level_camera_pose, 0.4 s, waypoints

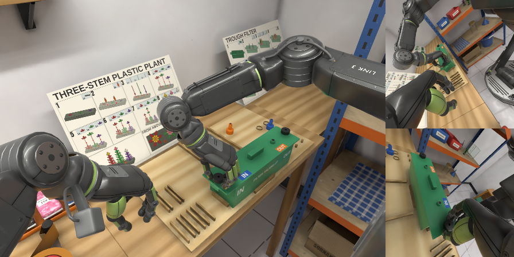R 67 502 472, 1 100 1, 99 -1 -12, 23, tips 15 26 125, 21 65 126, 4 65 125, -13 61 122, -28 63 109. L -102 413 284, 1 100 0, -73 0 -68, 20, tips 15 -30 124, 24 -64 126, 6 -65 126, -10 -40 66, -21 -39 60. Base. Camera 614, 0 60 80, 100 0 0
R517625368501600501599499488023t500500500i500500500m500500500r500500500l500500500 L475603321501600500427500432020t500500500i500500500m500500500r500500500l500500500 B500500500

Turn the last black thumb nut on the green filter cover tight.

R517626368501600500563500422005t501517495i500492497m500496498 L474603321501600500427500432020i500501500
